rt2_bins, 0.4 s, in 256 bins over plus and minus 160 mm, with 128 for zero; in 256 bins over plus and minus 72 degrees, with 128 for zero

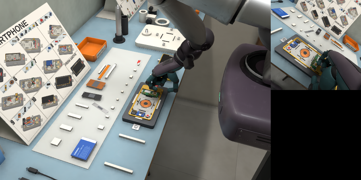R 336 -151 30, -7 12 -99, 99 10 -6, 21, tips 17 22 106, 17 72 108, 6 43 74, -10 40 66, -21 39 59. Camera 189 556 674, 25 -71 -66, -94 -34 1

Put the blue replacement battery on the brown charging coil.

0 145 160 133 127 127 126 169 126 121 130 127 135 130 128 128 128 128 128 128 128 128 128
